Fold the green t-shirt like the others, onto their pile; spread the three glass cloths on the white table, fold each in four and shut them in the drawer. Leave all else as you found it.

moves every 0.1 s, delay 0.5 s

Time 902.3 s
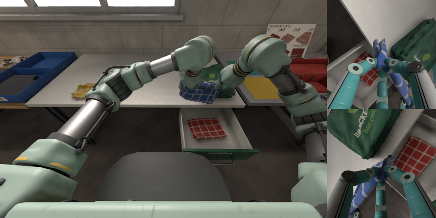C549 R570584360499587550500550413004t500487646i508504647m493502648e619570296 L530584360508586550498450587004t500514645i507496647m492498647e460557324 E500549

R520525500502500500500 L520525499
R516529501503500500500 L515529501502500499500
R512531501e497532483 L511532501502500500500
R509532502 L508533501503500500500
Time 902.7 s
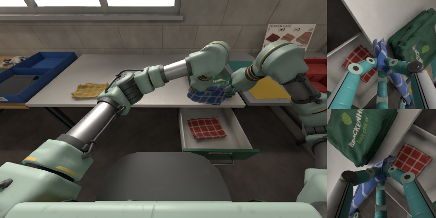C549 R581586358500585552500552415004t500487646i508504647m493502648e624574288 L541586358510585552498448585004t500514645i507496647m492498647e470559322 E500549

R505533502502501499500 L505533501
R502534502 L502534502
R500534502502500499500 L500534502502500499500
R499534502e489529489 L499534502
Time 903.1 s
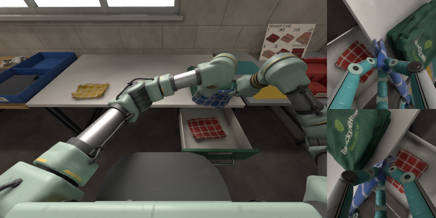C549 R588594358500584554500554416004t500487646i508504647m493502648e627581281 L549594358510584554497446584004t500514645i507496647m492498647e476565319 E500549

R499534502502500500500 L499535502
R499533502 L499533502501500500500
R499529502 L499529502
R500522501 L499522501501500500500
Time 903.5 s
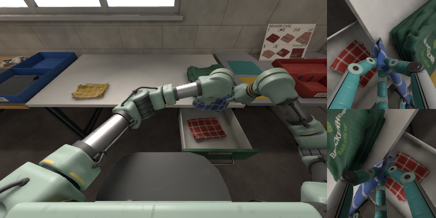C549 R591606359501583556500556417004t500487646i508504647m493502648e625592275 L552606359510583556497444583004t500514645i507496647m492498647e478574317 E500549

R499513500 L498513500
hold
R499501499
L499499499
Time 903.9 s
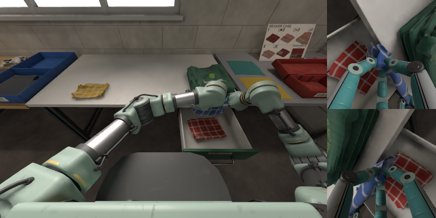C549 R591617360500582557500557418004t500487646i508504647m493502648e622599272 L552617360510582557497443582004t500514645i507496647m492498647e477579316 E500549

hold
hold
hold
hold
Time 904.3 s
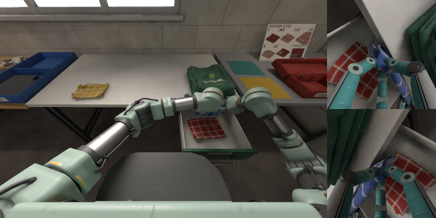C549 R591623361500582557500557418004t500487646i508504647m493502648e621603270 L552623361510581557497443582004t500514645i507496647m492498647e477582315 E500549

R499498500
hold
hold
hold
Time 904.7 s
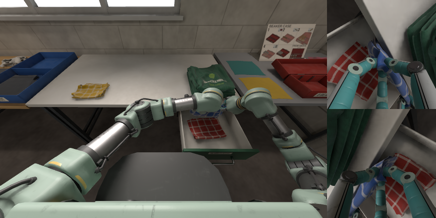C549 R591623361500582557500557418004t500487646i508504647m493502648e621603270 L552623361510581557497443582004t500514645i507496647m492498647e477582315 E500549

hold
hold
hold
hold
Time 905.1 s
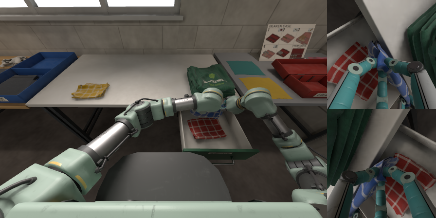C549 R591623361500582557500557418004t500487646i508504647m493502648e621603270 L552623361510581557497443582004t500514645i507496647m492498647e477582315 E500549

hold
hold
hold
hold
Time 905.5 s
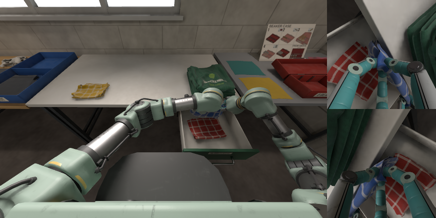C549 R591623361500582557500557418004t500487646i508504647m493502648e621603270 L552623361510581557497443582004t500514645i507496647m492498647e477582315 E500549

hold
hold
hold
hold
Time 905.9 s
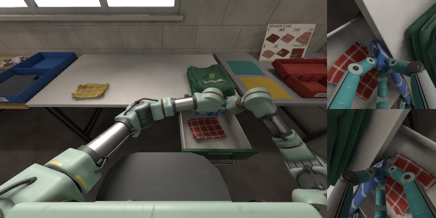C549 R591623361500582557500557418004t500487646i508504647m493502648e621603270 L552623361510581557497443582004t500514645i507496647m492498647e477582315 E500549

hold
hold
hold
hold
